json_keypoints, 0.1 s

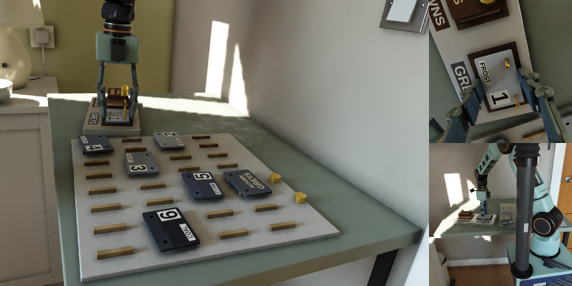R 443 261 43, 0 0 -100, 96 -29 0, 57. Base. Camera 195 -588 319, 50 78 -37, 86 -50 11
{"arm": {"points": [442.3, 260.6, 162.6, 405.9, 272.3, 42.6, 479.3, 249.8, 42.6]}, "base": [0.0, 0.0, 0.000]}

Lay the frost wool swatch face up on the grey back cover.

{"arm": {"points": [442.6, 259.9, 162.6, 399.9, 273.6, 42.6, 485.8, 247.3, 42.6]}}
